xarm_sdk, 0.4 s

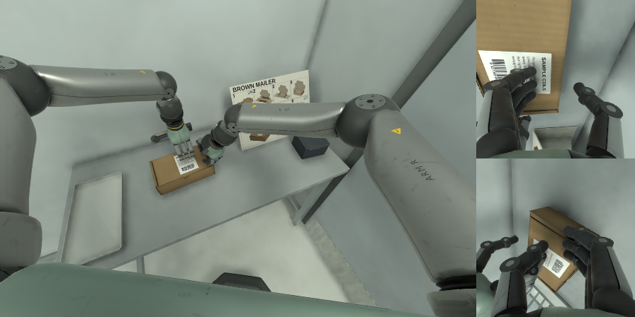R 595 201 90, 30 46 -84, -45 -71 -55, 22, tips 0 -21 145, 23 20 147, 0 19 147, -23 20 147. L 615 300 88, 12 8 -99, 83 54 14, 60, tips 0 39 145, 23 -39 147, 0 -38 147, -23 -41 147. Base. Camera 128 10 665, 62 7 -78, 12 -99 0
right.set_servo_cartesian([595.3, 200.7, 90.4, -146.8, -0.3, -32.5])
right.set_gripper_position(149)
right.move_thumb(0.0, -21.2, 144.7)
right.move_index(23.0, 20.3, 146.8)
right.move_middle(0.0, 18.7, 146.5)
right.move_ring(-23.0, 19.6, 146.9)
left.set_servo_cartesian([615.4, 300.1, 87.9, 172.0, -0.1, 123.0])
left.set_gripper_position(405)
left.move_thumb(0.0, 39.4, 144.7)
left.move_index(23.0, -38.6, 146.6)
left.move_middle(0.0, -38.4, 146.6)
left.move_ring(-23.0, -41.1, 146.6)
base.move(0.0, 0.0, 0.0)

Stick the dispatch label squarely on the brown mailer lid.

right.set_servo_cartesian([595.7, 199.4, 83.3, -147.0, -0.2, -32.6])
right.set_gripper_position(299)
right.move_thumb(0.0, -20.9, 144.6)
right.move_middle(0.0, 40.8, 150.1)
right.move_ring(-23.0, 19.4, 146.9)
left.set_servo_cartesian([631.8, 322.1, 84.2, 171.1, -0.5, 123.3])
left.set_gripper_position(404)
left.move_thumb(0.0, 40.1, 144.9)
left.move_index(23.0, -37.2, 146.5)
left.move_middle(0.0, -38.2, 146.6)
left.move_ring(-23.0, -34.5, 146.7)
base.move(0.2, 0.1, 0.0)
